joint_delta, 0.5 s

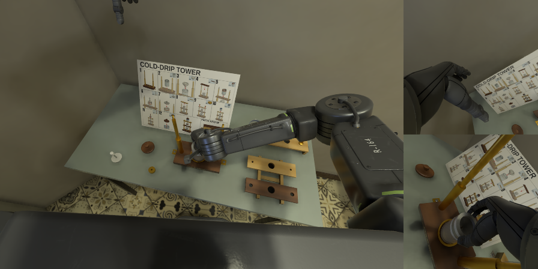R joints 73 20 -112 113 23 -69 89, 417 32 109, 2 -2 -100, 91 42 1, 52, tips 13 7 105, 20 71 106, 5 72 105, -9 35 47, -18 35 43. L joints 142 44 -120 102 97 -69 54, 537 189 517, 0 0 -100, -100 0 0, 81, tips 13 10 103, 18 -89 104, 3 -90 105, -11 -90 102, -24 -88 86. Torso joints 765. Base. Head 3 59. Camera 122 4 680, 52 3 -85, 5 -100 0

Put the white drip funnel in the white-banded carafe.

R500500499499500501501505t500497500i500503500m500503500r500499500l500500500 L500500500499500500499500 B500500500
